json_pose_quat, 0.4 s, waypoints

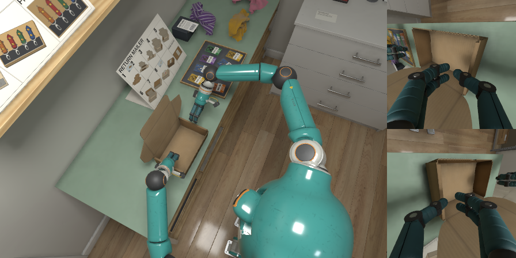R 505 -312 978, 9 59 -80, 1 80 59, 14, tips 0 -16 145, 12 14 147, -12 16 146. L 504 -81 978, 12 -59 -80, 3 81 -59, 6, tips 0 12 145, 12 -11 147, -12 -11 147. Base. Camera 218 178 2032, 23 -37 -90, -90 -43 -5
{"right": {"position": [0.505, -0.312, 0.978], "rotation": [0.042, 0.017, 0.949, 0.312], "gripper": 0.014, "thumb": [0.000, -0.016, 0.145], "index": [0.012, 0.014, 0.147], "middle": [-0.012, 0.016, 0.146]}, "left": {"position": [0.504, -0.081, 0.978], "rotation": [0.063, -0.007, 0.948, -0.311], "gripper": 0.006, "thumb": [0.000, 0.012, 0.145], "index": [0.012, -0.011, 0.147], "middle": [-0.012, -0.011, 0.147]}, "base": [0.000, 0.000, 0.000]}

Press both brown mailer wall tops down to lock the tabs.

{"right": {"position": [0.503, -0.312, 0.979], "rotation": [0.044, 0.015, 0.951, 0.307], "gripper": 0.000, "thumb": [0.000, -0.008, 0.145], "index": [0.012, 0.006, 0.147], "middle": [-0.012, 0.008, 0.147]}, "left": {"position": [0.502, -0.081, 0.978], "gripper": 0.000, "thumb": [0.000, 0.005, 0.145], "index": [0.012, -0.004, 0.147], "middle": [-0.012, -0.005, 0.147]}, "base": [0.000, 0.000, -0.001]}
